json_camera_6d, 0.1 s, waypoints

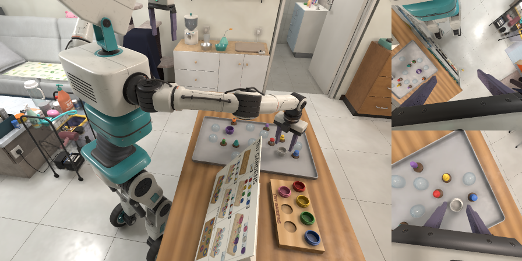R 425 68 1045, 10 71 70, 68 46 -57, 61. L -158 -475 1082, 0 78 63, -77 -40 50, 128. Base. Camera 781, 0 -78 -63
{"right": {"position": [0.425, 0.068, 1.045], "rotation": [0.724, -0.534, 0.437, 0.683, 0.461, -0.567], "gripper": 0.061}, "left": {"position": [-0.158, -0.475, 1.082], "rotation": [-0.637, 0.488, -0.597, -0.771, -0.399, 0.496], "gripper": 0.128}, "base": [0.000, 0.000, 0.000]}

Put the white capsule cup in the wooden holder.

{"right": {"position": [0.425, 0.075, 1.051], "rotation": [0.714, -0.543, 0.441, 0.692, 0.452, -0.563], "gripper": 0.061}, "left": {"position": [-0.159, -0.475, 1.082], "rotation": [-0.637, 0.488, -0.597, -0.771, -0.399, 0.496], "gripper": 0.128}, "base": [0.000, 0.000, 0.000]}
